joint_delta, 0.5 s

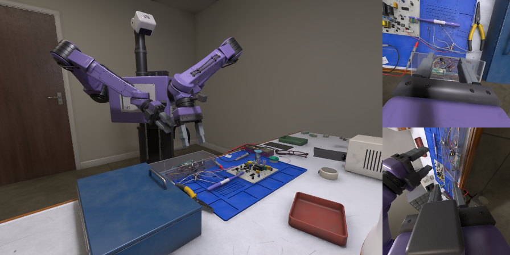R joints 124 -2 69 124 23 43 7, 300 215 158, 32 76 -57, -29 -49 -82, 30. L joints 170 51 5 136 71 71 80, 412 334 127, 25 25 -94, 68 -73 -1, 59. Torso joints 642. Camera 1009 419 294, -97 -15 -19, -15 99 -1

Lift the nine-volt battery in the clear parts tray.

R511463498480497507484500 L438734544488486676371500
